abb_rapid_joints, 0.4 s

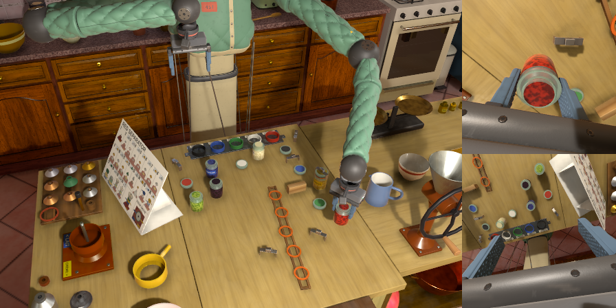R joints 96 53 -82 126 -80 98 -106, 613 -192 578, 0 0 -100, 0 -100 0, 110. L joints 73 31 -94 59 82 -71 -21, 972 277 142, 0 0 -100, -78 -62 -1, 54. Torso joints 940. Base. Camera 1899 -336 1297, -74 16 -65, 22 98 0
T_ROB_R: MoveAbsJ [96.0,53.2,-81.6,125.7,-79.8,98.5,-106.4], vmax, fine, tool0;
T_ROB_R: g_MoveTo 110.0;
T_ROB_L: MoveAbsJ [72.5,30.6,-93.6,59.4,82.5,-70.9,-20.8], vmax, fine, tool0;
T_ROB_L: g_MoveTo 53.5;
Set_torso [940.2];
Set_base [0.0,0.0,0.0];

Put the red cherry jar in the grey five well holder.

T_ROB_R: MoveAbsJ [95.9,53.1,-81.6,125.6,-79.8,98.5,-106.5], vmax, fine, tool0;
T_ROB_L: MoveAbsJ [74.2,40.5,-95.1,81.8,79.5,-72.7,-4.5], vmax, fine, tool0;
T_ROB_L: g_MoveTo 43.5;
Set_base [0.2,-0.1,0.0];
